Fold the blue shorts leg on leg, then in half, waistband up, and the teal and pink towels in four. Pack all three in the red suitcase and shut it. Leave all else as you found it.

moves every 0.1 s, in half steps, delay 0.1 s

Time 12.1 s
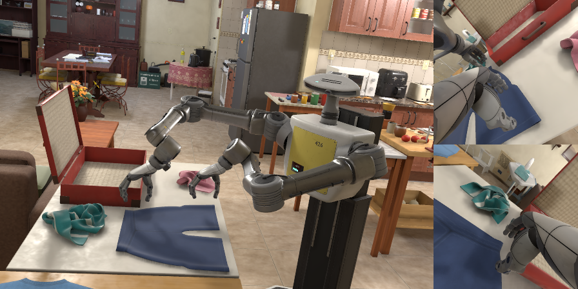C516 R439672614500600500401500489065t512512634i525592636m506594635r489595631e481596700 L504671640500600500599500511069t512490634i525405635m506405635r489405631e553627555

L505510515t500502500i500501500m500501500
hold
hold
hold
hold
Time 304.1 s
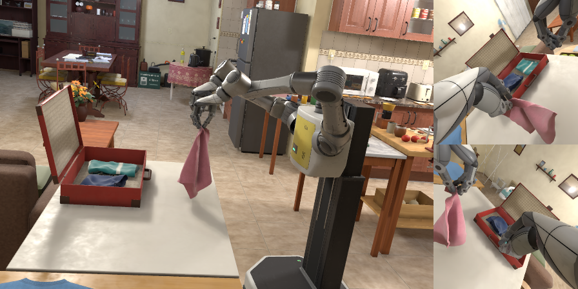C516 R488601703493600496410492456000t518546634i525557635m507555635r489555631e521578802 L493601650492600502597509476002t517456633i525439635m507438636r489445631e598540597

Lt501486495
Lt501485495
Lt501485495
Lt501485495
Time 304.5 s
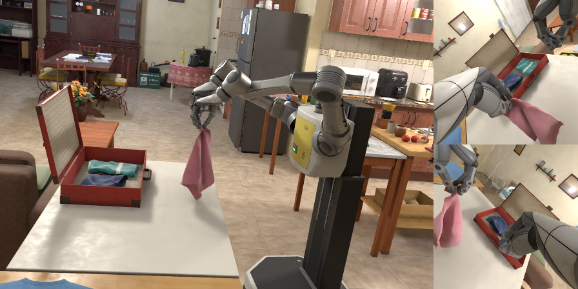C516 R488601703493600496410492456000t518546634i525557635m507555635r489555631e521578802 L493601650492600502597509476002t517457633i525439635m507438636r489445631e598540597

Lt501486494
Lt501486494
Lt501486494
Lt501485495
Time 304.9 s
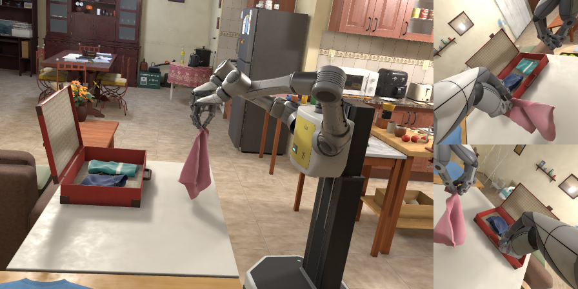C516 R488601703493600496410492456000t518546634i525557635m507555635r489555631e521578802 L493601650492600502597509476002t517457633i525439635m507438636r489445631e598540597

Lt501485495
Lt501485495
Lt501486494
Lt501486494
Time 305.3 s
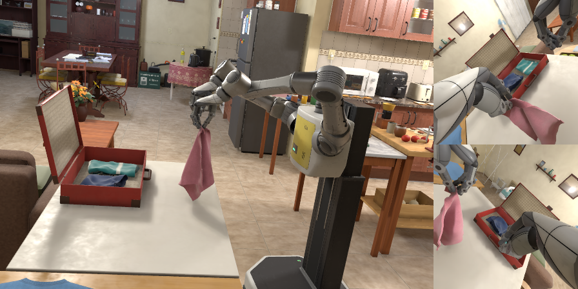C516 R488601703493600496410492456000t518546634i525557635m507555635r489555631e521578802 L493601650492600502597509476002t517456634i525439635m507438636r489445631e598540597

Lt501486494
Lt501485495
Lt501485495
Lt501485495
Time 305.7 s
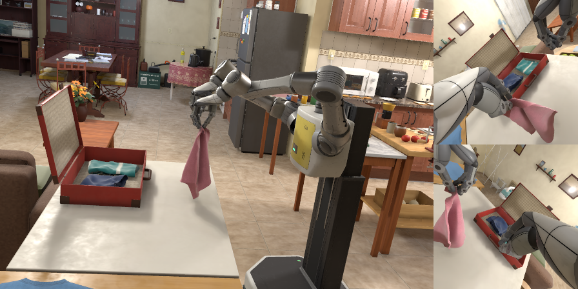C516 R488601703493600496410492456000t518546634i525557635m507555635r489555631e521578802 L493601650492600502597509476002t517457633i525439635m507438636r489445631e598540597

Lt501486494
Lt501486494
Lt501486494
Lt501485495
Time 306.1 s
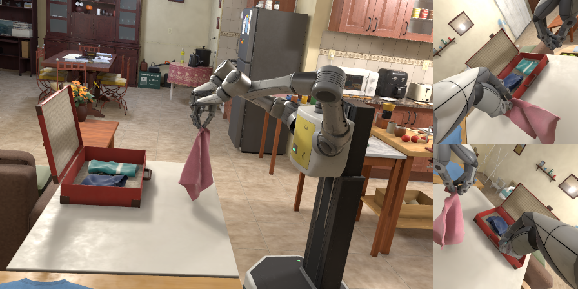C516 R488601703493600496410492456000t518546634i525557635m507555635r489555631e521578802 L493601650492600502597509476002t517456633i525439635m507438636r489445631e598540597

Lt501485495
Lt501485495
Lt501486494
Lt501486494
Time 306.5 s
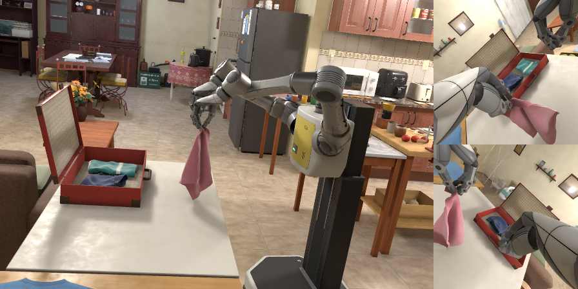C516 R488601703493600496410492456000t518546634i525557635m507555635r489555631e521578802 L493601650492600502597509476002t517456634i525439635m507438636r489445631e598540597

Lt501486494
Lt501485495
Lt501485495
Lt501485495
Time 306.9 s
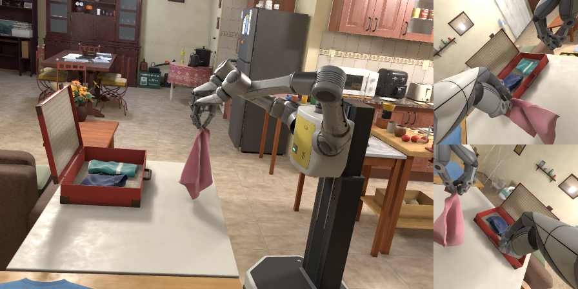C516 R488601703493600496410492456000t518546634i525557635m507555635r489555631e521578802 L493601650492600502597509476002t517457633i525439635m507438636r489445631e598540597

Lt501486494
Lt501486494
Lt501486494
Lt501485495
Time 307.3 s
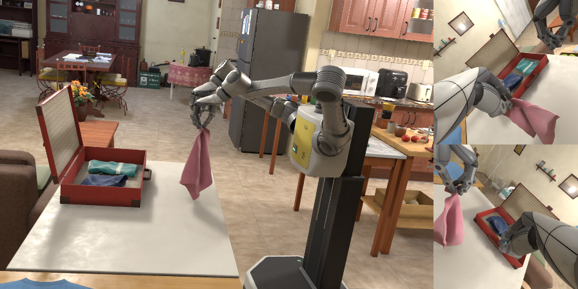C516 R488601703493600496410492456000t518546634i525557635m507555635r489555631e521578802 L493601650492600502597509476002t517456633i525439635m507438636r489445631e598540597

Lt501485495
Lt501485495
Lt501486494
Lt501486494
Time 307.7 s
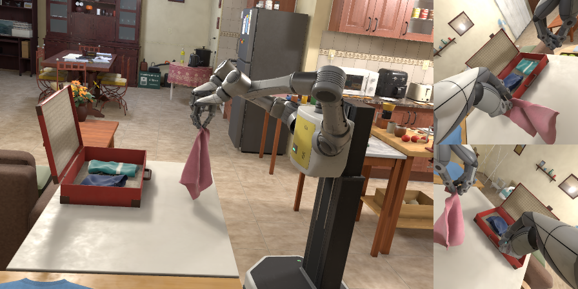C516 R488601703493600496410492456000t518546634i525557635m507555635r489555631e521578802 L493601650492600502597509476002t517456634i525439635m507438636r489445631e598540597

Lt501486494
Lt501485495
Lt501485495
Lt501485495
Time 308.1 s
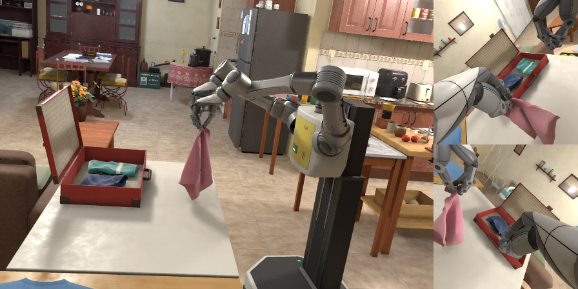C516 R488601703493600496410492456000t518546634i525557635m507555635r489555631e521578802 L493601650492600502597509476002t517457633i525439635m507438636r489445631e598540597

Lt501486494
Lt501486494
Lt501486494
Lt501485495
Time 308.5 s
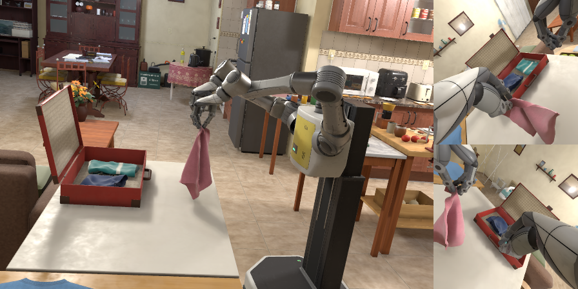C516 R488601703493600496410492456000t518546634i525557635m507555635r489555631e521578802 L493601650492600502597509476002t517456633i525439635m507438636r489445631e598540597

Lt501485495
Lt501485495
Lt501486494
Lt501486494
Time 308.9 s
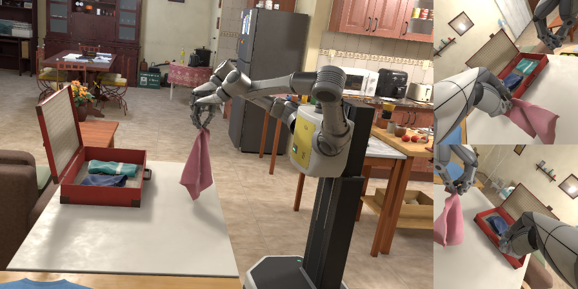C516 R488601703493600496410492456000t518546634i525557635m507555635r489555631e521578802 L493601650492600502597509476002t517456634i525439635m507438636r489445631e598540597

Lt501486494
Lt501485495
Lt501485495
Lt501485495
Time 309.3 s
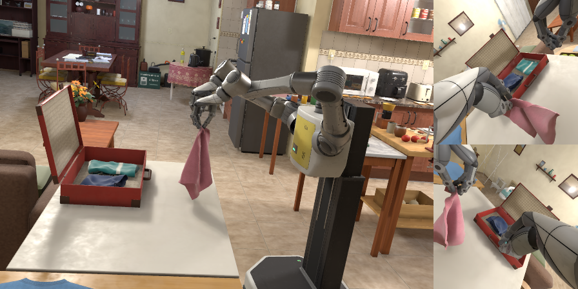C516 R488601703493600496410492456000t518546634i525557635m507555635r489555631e521578802 L493601650492600502597509476002t517457633i525439635m507438636r489445631e598540597

Lt501486494
Lt501486494
Lt501486494
Lt501485494
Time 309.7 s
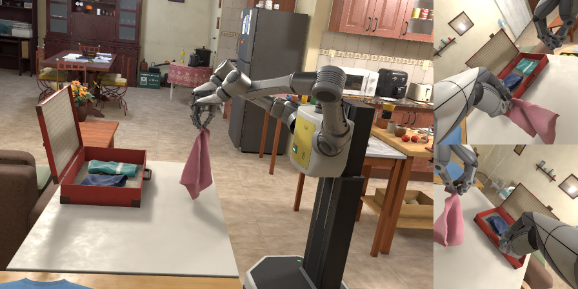C516 R488601703493600496410492456000t518546634i525557635m507555635r489555631e521578802 L493601650492600502597509476002t517456633i525439635m507438636r489445631e598540597

Lt501485495
Lt501485495
Lt501485495
Lt501486494
